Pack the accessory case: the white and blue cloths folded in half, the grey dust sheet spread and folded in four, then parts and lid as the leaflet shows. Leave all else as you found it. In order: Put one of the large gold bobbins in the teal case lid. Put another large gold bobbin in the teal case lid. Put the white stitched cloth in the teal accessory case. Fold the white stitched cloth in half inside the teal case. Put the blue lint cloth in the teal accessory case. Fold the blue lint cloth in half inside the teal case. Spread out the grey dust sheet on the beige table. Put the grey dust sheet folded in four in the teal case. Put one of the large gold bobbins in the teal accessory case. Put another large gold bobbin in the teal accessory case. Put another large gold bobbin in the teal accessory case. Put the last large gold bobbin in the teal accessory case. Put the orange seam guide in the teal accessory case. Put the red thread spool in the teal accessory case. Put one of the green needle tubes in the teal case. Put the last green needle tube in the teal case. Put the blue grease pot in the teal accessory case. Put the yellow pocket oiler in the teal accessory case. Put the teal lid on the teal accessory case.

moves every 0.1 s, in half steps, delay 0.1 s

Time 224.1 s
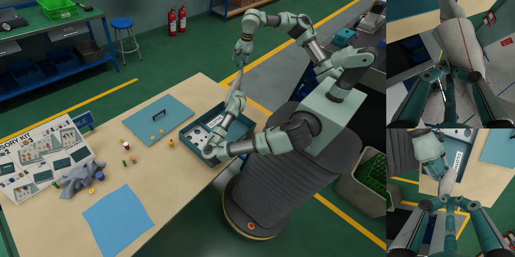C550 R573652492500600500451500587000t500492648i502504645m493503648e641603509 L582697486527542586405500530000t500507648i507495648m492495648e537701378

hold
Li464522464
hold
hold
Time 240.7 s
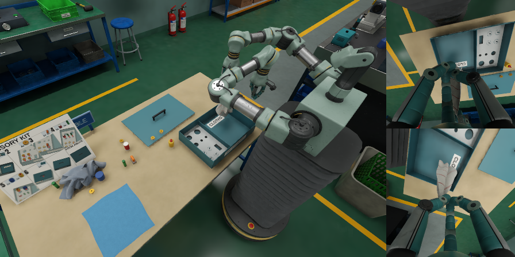C550 R561676493500600500438500579000t500492648i502503645m493503648e631618509 L594677460500600501457500410001t500501645i511509647m509494639e539644426

hold
Li490493499
hold
Lt500503501
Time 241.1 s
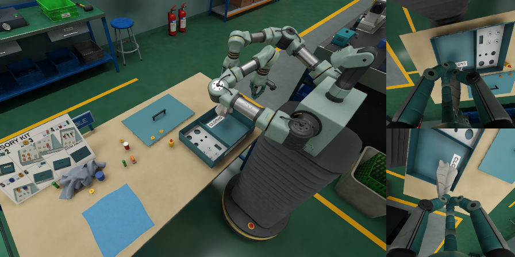C550 R561676493500600500438500579000t500492648i502503645m493503648e631618509 L594677460500600501457500410001t500501645i511509647m509494639e539644426

Li490492499
hold
Lt500502501i490492498
hold
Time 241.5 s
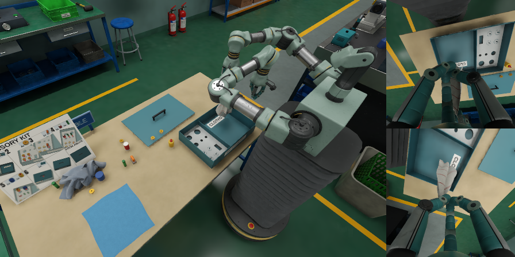C550 R561676493500600500438500579000t500492648i502503645m493503648e631618509 L594677460500600501457500410001t500501645i511510647m509494639e539644426

hold
Li489493498m490502504
hold
hold
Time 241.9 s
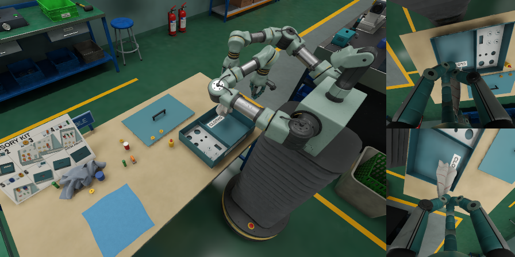C550 R561676493500600500438500579000t500492648i502503645m493503648e631618509 L594677460500600501457500410001t500501645i511509647m509494639e539644426

Lm490503505
hold
hold
hold
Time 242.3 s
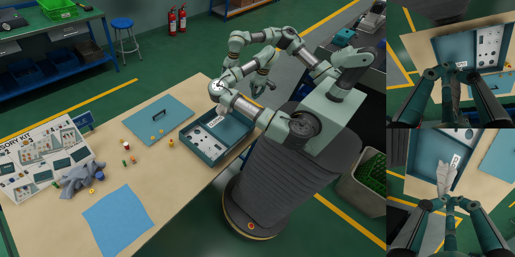C550 R561676493500600500438500579000t500492648i502503645m493503648e631618509 L594677460500600501457500410001t500501645i511509647m509494639e539644426

hold
hold
hold
hold
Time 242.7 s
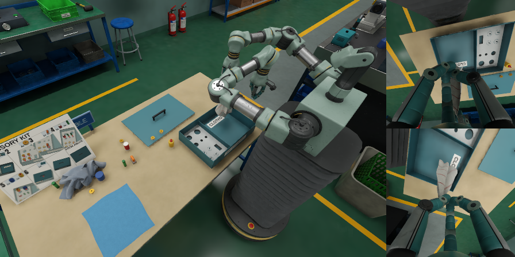C550 R561676493500600500438500579000t500492648i502503645m493503648e631618509 L594677460500600501457500410001t500501645i511509647m509494639e539644426

hold
hold
Lm490502505
hold
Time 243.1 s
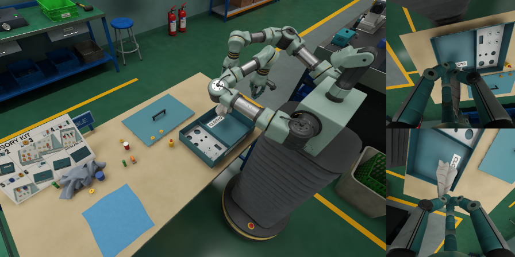C550 R561676493500600500438500579000t500492648i502503645m493503648e631618509 L594677460500600501457500410001t500501645i511509647m509494639e539644426

hold
hold
hold
hold
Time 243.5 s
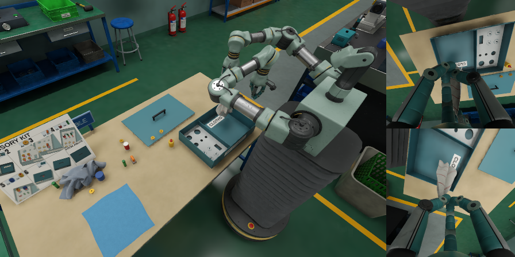C550 R561676493500600500438500579000t500492648i502503645m493503648e631618509 L594677460500600501457500410001t500501645i511509647m509493639e539644426

hold
hold
hold
hold
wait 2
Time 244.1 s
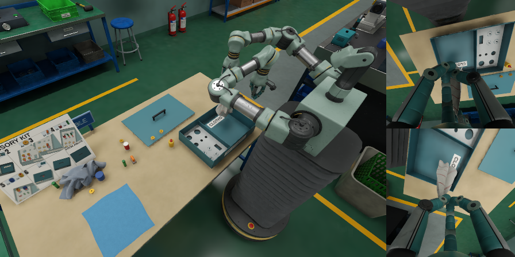C550 R561676493500600500438500579000t500492648i502503645m493503648e631618509 L594677460500600501457500410001t500501645i511509647m509493639e539644426

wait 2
Lm490502504
Lt500503501
hold
Li491498498m493497505
R502496496 L501498497t500512503i498494500m486493507
L500500496502502499500t500520503i511486501m474486508
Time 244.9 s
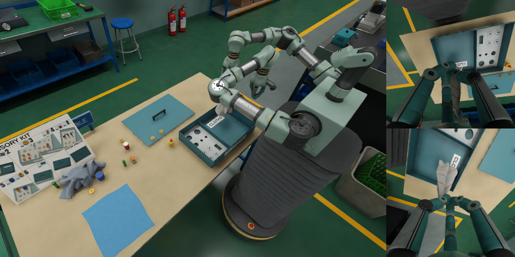C550 R561676493500600500438500579000t500492648i502503645m493503648e631618509 L594677460500600501457500410002t500501645i511510647m508493638e539644426

R505492497500504500500 L495502492504508500500t500529503i518481501m468483505
R506490498500510500500 L487506487508514502500t500522501i518484500m474492502
R509486499500516500500 L479512482514524503500t500515500i510486500m484499501
R511482498500522500500 L472516478517530504500
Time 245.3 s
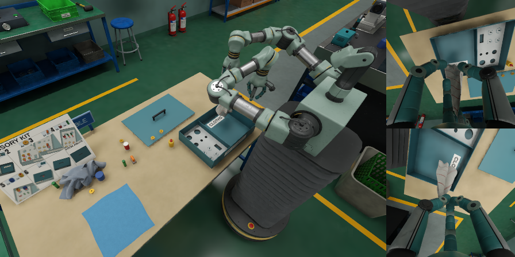C550 R562676493500600500440500580000t500492648i502503645m493503648e631617509 L592677459500600503453502412040t500528647i525494647m478478646e538645424

R512480497500524500500 L468518475521534503500t500503500m497502500
R512480497500526500500 L464518473521536503500m499502500
R513480499500526500500 L464518473521536503500
R512480500500526500500 L464520473521538503500i500499499
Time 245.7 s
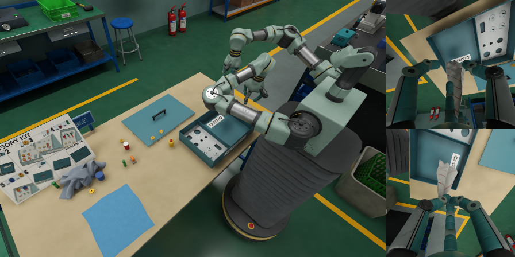C550 R563673493500600500451500587000t500492648i502503645m493503648e632616509 L587680456500599514438511422051t500534647i529485647m471481646e532648416

R512478500500526500500 L464520473521538503500
R513478499500526500500 L465520475522538505500t500499500
R513478499500526500500 L464520478522536505500i500499500m501501500
R514480500500526500500e505500504 L465520482523536507500
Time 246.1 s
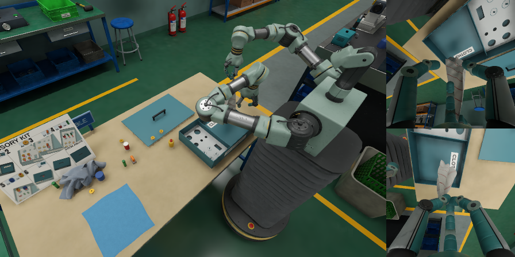C550 R565670493500600500465500593000t500492648i502503645m493503648e634614510 L580684452503597526422518440051t500534647i528484646m471482646e526654402

R514480500500526500500 L466524491523534509500
R514480500500526500500 L467524500524534511500
R512480500500526500500 L469526510523532514500
R512480500500524500500 L469528515524532515500
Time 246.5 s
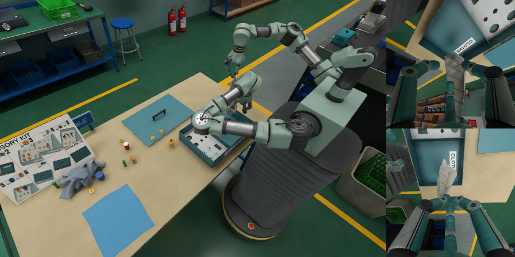C550 R566667493500600500479500598000t500492648i502503645m493503648e635613511 L574688451505592538411521459050t500533647i528484646m471483646e522660388

R512484500500520500500 L470528519525532517500
R512486500500516500500 L469530518525530517500
R509490499 L468528520525530517500
R506492498500506500500 L470528519525530517500
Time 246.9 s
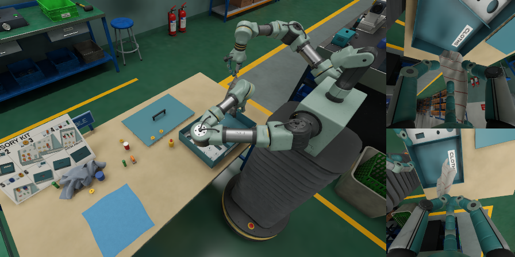C550 R568665493500600500492500600000t500491648i502503645m493503648e636612511 L568693454506587550404518480050t500533647i528484646m472483646e521667378

R504496500 L468528520525532517500
L470528519525532517500
L469528518524530515500
L471528518524528515500
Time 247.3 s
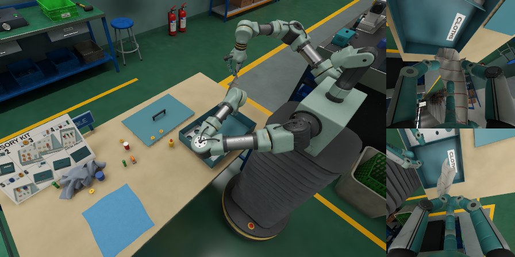C550 R568664493500600500494500600000t500491648i502503645m493503648e636612511 L563698458508579560400510500050t500533647i528484646m472483646e522673367

L476522515522524512500
L481518512516518511500
L491508508512512507500
L496504505
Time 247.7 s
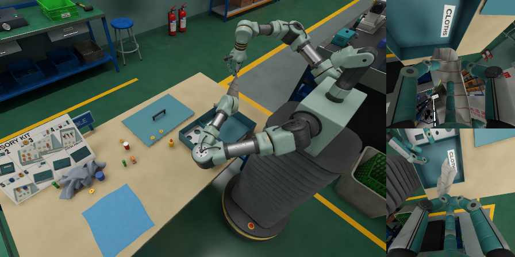C550 R568664493500600500494500600000t500491648i502503645m493503648e636612511 L558702461512572569401502516050t500533647i528484646m472483646e524678359

hold
hold
hold
hold
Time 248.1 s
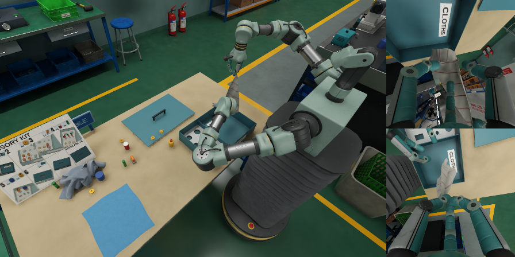C550 R568664493500600500494500600000t500491648i502503645m493503648e636612511 L557703462513570570402500518050t500533647i528484646m472483646e525678358

hold
L504498500
hold
hold
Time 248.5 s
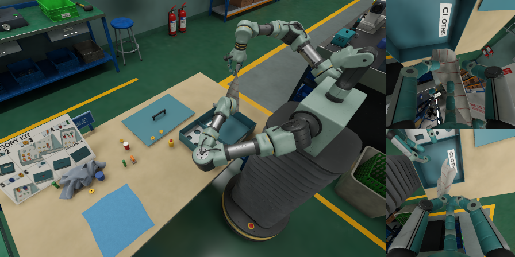C550 R568664493500600500494500600000t500491648i502503645m493503648e636612511 L557703462513570570402500518050t500533647i528484646m472483646e525678358

hold
hold
hold
hold
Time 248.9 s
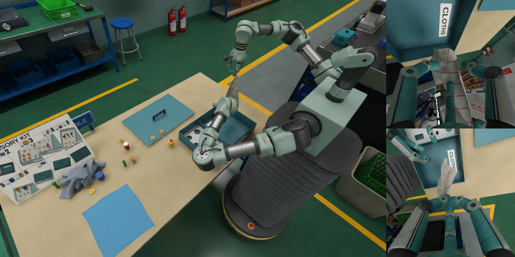C550 R568664493500600500494500600000t500491648i502503645m493503648e636612511 L557703462513570570402500518050t500533647i528484646m472483646e525679358

hold
L504498502500502500500t500494499i496502500m503502500
L502498503500504500500
L500500504500510500500t500494499i496502500
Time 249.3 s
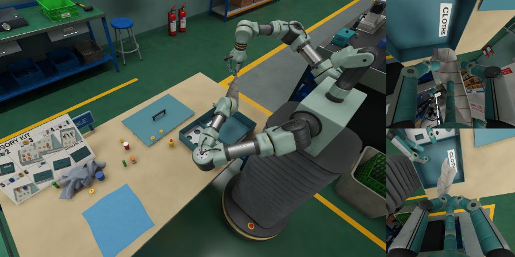C550 R568664493500600500494500600000t500491648i502503645m493503648e636612511 L557703462513570570402500519046t500530647i527485646m473484646e525679358

L498500508502516499500t500497500i497502500m503502500
L494504513503526498500
L489504519506534498500t500499500i498501499
L486506523506540498500t500492497i490506496m509505497
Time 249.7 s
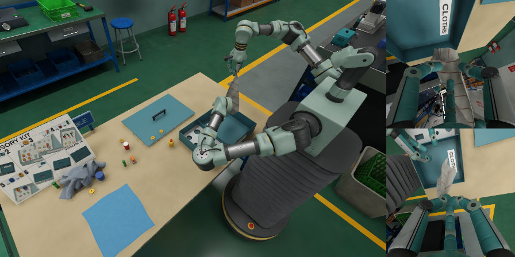C550 R568664493500600500494500600000t500491648i502503645m493503648e636612511 L557704464521569569404500529038t500526646i523487646m476486646e525678358

L486506526508542497500t500498500i498501500m502501500
L487506525508542497500t500495499i493504498m507504498
L489506524508540497500t500505502i505497502m497499502
L495506525506536498500t500504501
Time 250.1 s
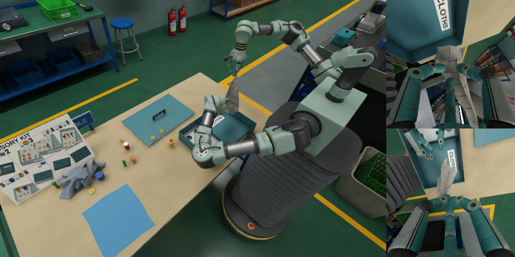C550 R568664493500600500494500600000t500491648i502503645m493503648e636612511 L554705468538566564414500551025t500521645i517490645m482489645e524678360

L499506524506530498500i505497502
L509506525504520500500
L515508524
L520508523500504500500
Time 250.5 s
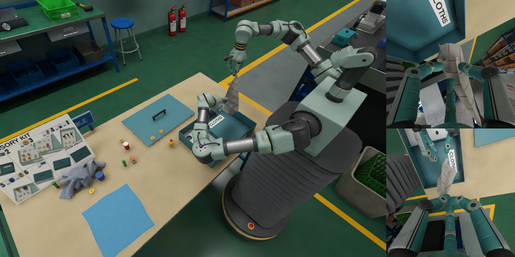C550 R568664493500600500494500600000t500491648i502503645m493503648e636612511 L554707472549564559423500564035t500526646i522487647m478488647e524679366

L521510522
L521508522
L523508521
L519506519
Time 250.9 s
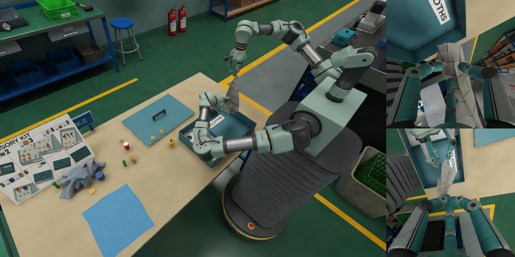C550 R568664493500600500494500600000t500491648i502503645m493503648e636612511 L557709476550564559424500565035t500526646i522487647m478487647e525681371

L517504515
L511502510
hold
hold
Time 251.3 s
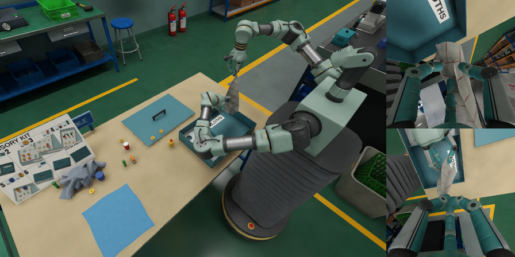C550 R568664493500600500494500600000t500491648i502503645m493503648e636612511 L560710478550564559424500565035t500526646i522487647m478487647e526682374

L504498500
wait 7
L503498501t500495500i496503500m504502500
L502498503
Lt500495500i495503500m505503500
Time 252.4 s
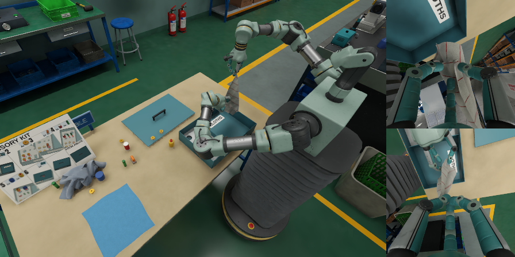C550 R568664493500600500494500600000t500491648i502503645m493503648e636612511 L560710478550564559424500565031t500523646i521488647m480488647e526682374

L503496505t500495500i495502500m505503500
Lt500495500i495502500m505503500
L503496505t500495500i495503500m505503500
Lt500495500i495503500m505503500
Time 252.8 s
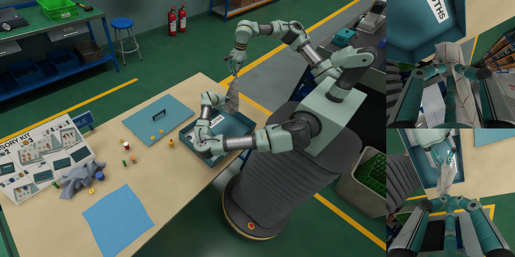C550 R568664493500600500494500600000t500491648i502503645m493503648e636612511 L560710479550564559424500565018t500517646i515491647m485492647e526682375

L503498505t500495500i495503500m505503500
Lt500495500i495503500m505503500
L502498503t500495500i495503500m505503500
L502496503t500495500i495503499m505503499
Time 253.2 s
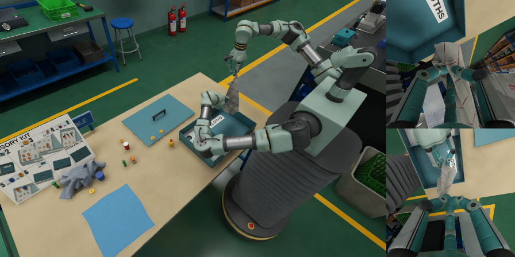C550 R568664493500600500494500600000t500491648i502503645m493503648e636612511 L560710480550564559424500565005t500510647i509495647m491495647e526682375

Lt500495500i495503499m506503499
Lt500493499i494504499m506504499
Lt500498499m506504499
Li493505498m503503498
Lt500491496i492506495m508506495
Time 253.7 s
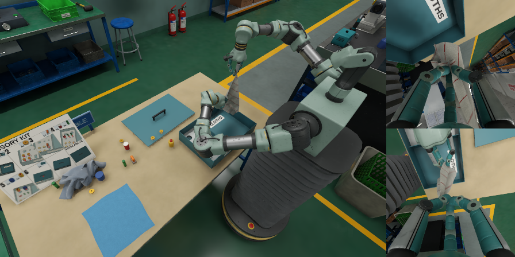C550 R568664493500600500494500600000t500491648i502503645m493503648e636612511 L559710480550564559424500565001t500510649i507495649m494495649e526682376

Lt500486493i488508491m513509491
Lt500483492i483510488m517511489
Lm517511488
hold
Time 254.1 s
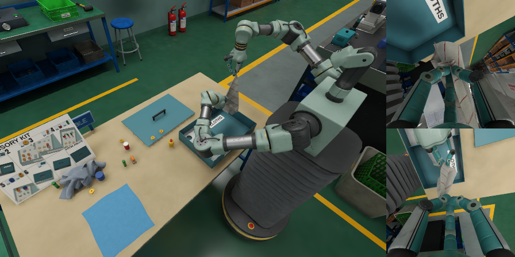C550 R568664493500600500494500600000t500491648i502503645m493503648e636612511 L559710480550564559424500565000t500509648i505495648m495495648e526682376

hold
hold
hold
hold
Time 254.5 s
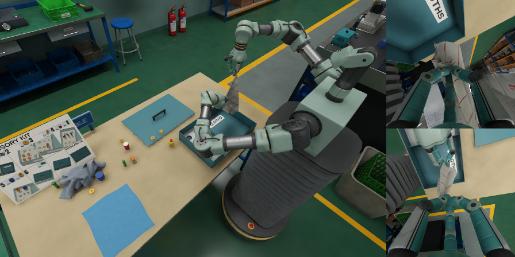C550 R568664493500600500494500600000t500491648i502503645m493503648e636612511 L559710480550564559424500565000t500509648i505495648m495495648e526682376

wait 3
L504498500
L505498497498500501500
R503498501501498502500 L507496493496496500500
R502500499501496502500 L511494488492492498500
R502504499500492500500 L515490483486486497500
R502506499500490500500 L520490475482482497500
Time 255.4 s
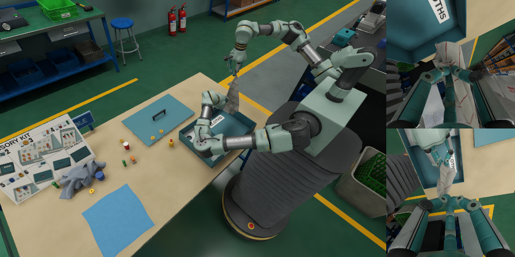C550 R568664493500600501493499600000t500491648i502503645m493503648e636612511 L560710479548565558422502563000t500509648i505495648m495495648e526681375

R500508500500488500500 L522488472479478497500
R500508500500488500500 L524488471479476497500
R499508498500488500500 L524488471478476495500
R499508498500488500500 L526488469476476496500
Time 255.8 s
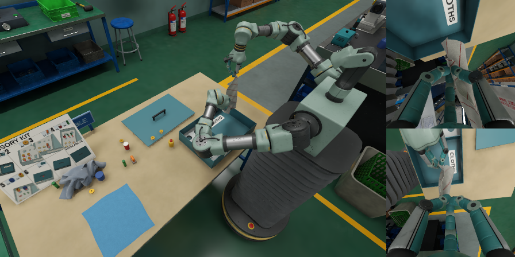C550 R567666493500600500486500599000t500491648i502503645m493503648e636612511 L563708474542571556415510552000t500509648i505495648m495495648e525679374

R499508498500488500500 L527486471476476496500
R500508500500488500500 L528484473476476496500
R500508500500488500500 L532484475476476496500
R500510500500488500500 L535482477475474497500
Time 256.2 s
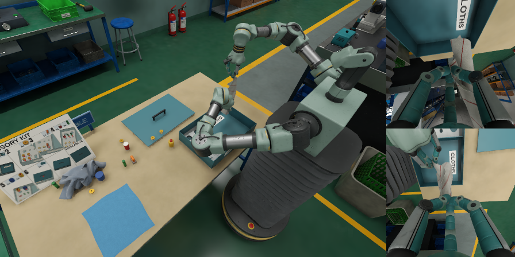C550 R567667493500600500479500598000t500491648i502503645m493503648e635613510 L567707469537578551409518537000t500509648i505495648m495495648e524676374

R499510498500488500500 L540480477475474497500
R500510500498488501500 L541478479476474499500
R500510500499488503500 L542478480476474499500
R500510500501488502500 L543478482475474497500
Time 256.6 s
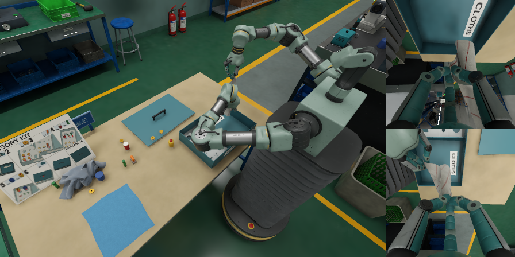C550 R566670493500600500473500596000t500491648i502503645m493503648e634614510 L572704465530584545405523520000t500509648i505495648m495495648e523672378

R500510500501488502500 L542478480473472498500
R499510498500488500500 L542478480475472497500
R499512498500488500500 L540476484476472499500
R499512498500488500500 L539476487477472501500
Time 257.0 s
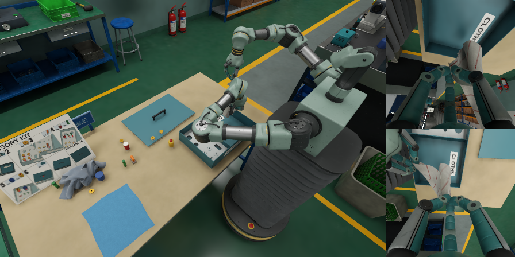C550 R565672493500600500466500594000t500491648i502503645m493503648e634615511 L579701461524590536403526501000t500509648i505495648m495495648e523668386

R499512498500488500500 L535474492478472502500
R500510500500488500500 L532474494479472501500
R500510500500488500500 L531472497479472501500
R500510500500488500500 L529472498481472503500
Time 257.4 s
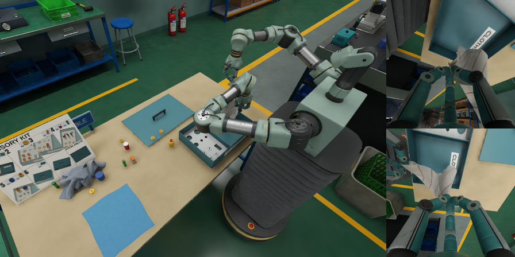C550 R564674493500600500459500591000t500491648i502503645m493503648e633617511 L584697460518594528405524482000t500509648i505495648m495495648e525663396

R499510498500488500500 L531472500481474503500
R499510498500488500500 L528472499481474503500
R499510498500488500500 L528474499482472502500
R499510498500488500500 L525472498483472504500
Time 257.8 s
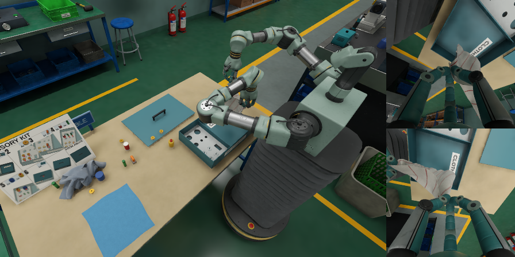C550 R564676493500600500453500588000t500491648i502503645m493503648e632618510 L588693459513597520409519465000t500509648i505495648m495495648e528657406

R498510497500490500500 L523474499483474504500
R498510497500490500500 L518472503486474504500
R500508496500490500500 L515474502486476504500
R501508497501488502500 L511474502487476506500
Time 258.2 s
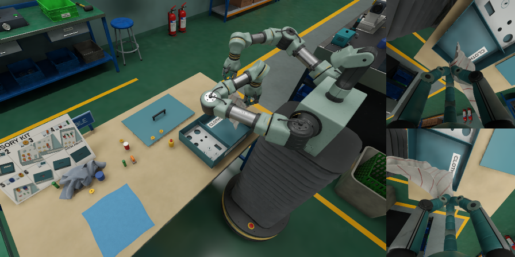C550 R563678493500600500448500585000t500491648i502503645m493503648e632619510 L591689459508599513415514449000t500509648i505494648m495495648e531652414

R501506497501488502500 L511476502487476506500
R499508498500490500500 L511474502488476508500
R499506498500490500500 L511474502490476506500
R498506497500490500500 L511474502490478506500
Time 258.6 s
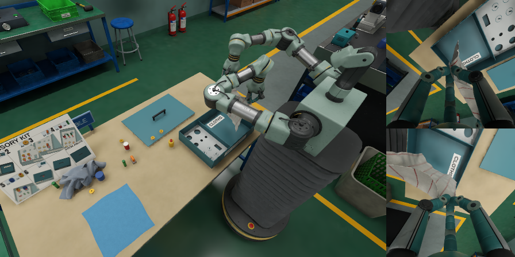C550 R562680493500600500442500582000t500491648i502503645m493503648e631620510 L592685460503600506423506437000t500508648i505494648m495495648e534647419

R499506498500492500500 L508480502490482504500
R501504497500494500500 L508484502492486503500
R502502499500496500500 L506488501496490500500
L504492500498494501500
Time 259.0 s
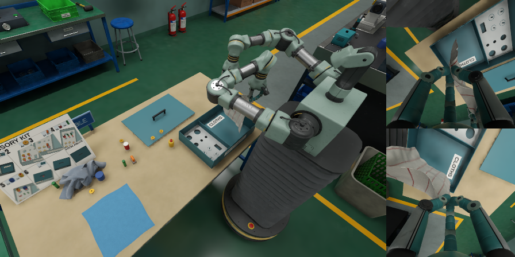C550 R562681493500600500439500579000t500491648i502503645m493503648e630621510 L593682460500600501430501429000t500508648i505494648m495495648e537643423

hold
hold
hold
hold
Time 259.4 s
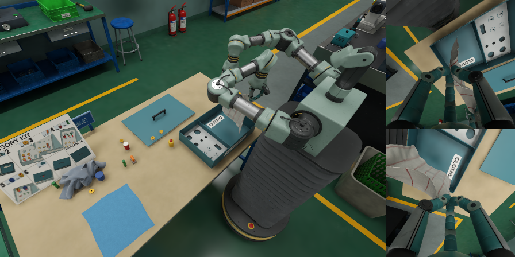C550 R562681493500600500438500578000t500491648i502503645m493503648e630621510 L594682460500600501431501428000t500508648i505494648m495495648e538642424

hold
L501498497
hold
hold
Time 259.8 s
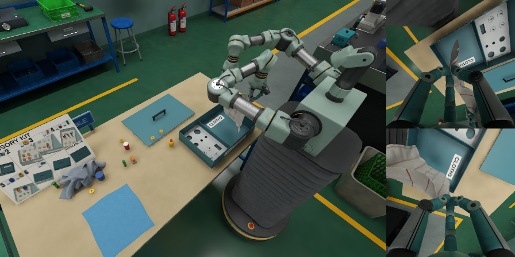C550 R562681493500600500438500579000t500491648i502503645m493503648e630621510 L594682460500600501431501428000t500508648i505494648m495495648e538642424

hold
hold
hold
hold
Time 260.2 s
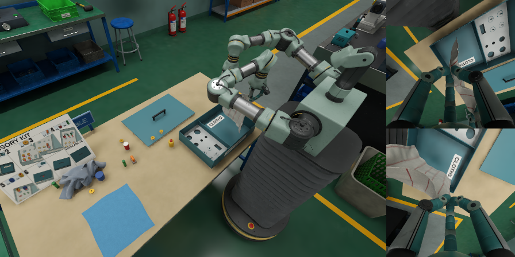C550 R562681493500600500438500579000t500491648i502503645m493503648e630621510 L593682460500600501431501428000t500508648i505494648m495495648e537642423

hold
hold
hold
hold
